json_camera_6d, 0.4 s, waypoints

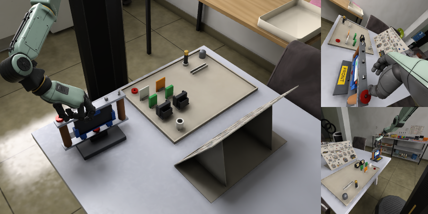R -286 32 1115, -1 70 71, 100 -6 7, 45, tips 17 27 147, 31 91 150, 8 91 150, -14 49 80. Base. Camera 1778, 1 -70 -71
{"arm": {"position": [-0.286, 0.032, 1.115], "rotation": [-0.090, -0.707, 0.701, 0.996, -0.057, 0.070], "gripper": 0.045, "thumb": [0.017, 0.027, 0.147], "index": [0.031, 0.091, 0.150], "middle": [0.008, 0.091, 0.150], "ring": [-0.014, 0.049, 0.080]}, "base": [0.000, 0.000, 0.000]}

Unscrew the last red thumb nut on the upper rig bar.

{"arm": {"position": [-0.306, 0.020, 1.129], "rotation": [-0.084, -0.709, 0.700, 0.996, -0.054, 0.065], "gripper": 0.051, "thumb": [0.023, 0.020, 0.149], "index": [0.031, 0.091, 0.150], "middle": [0.008, 0.091, 0.150], "ring": [-0.013, 0.049, 0.079]}, "base": [0.000, 0.000, -0.001]}
